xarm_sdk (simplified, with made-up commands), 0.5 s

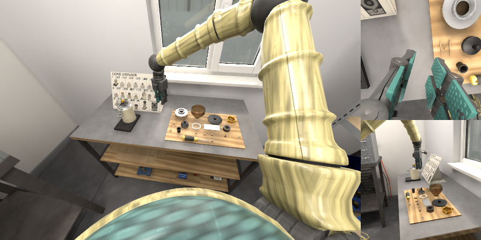R 788 -72 211, 1 0 -100, -73 -68 -1, 27. Camera 129 -21 666, 69 -18 -70, -26 -97 0
arm.set_servo_cartesian([787.6, -71.9, 211.0, -179.5, -0.2, -47.0])
arm.set_gripper_position(208)

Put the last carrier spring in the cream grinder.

arm.set_servo_cartesian([721.7, -182.7, 192.8, -179.7, -0.1, -57.0])
arm.set_gripper_position(254)
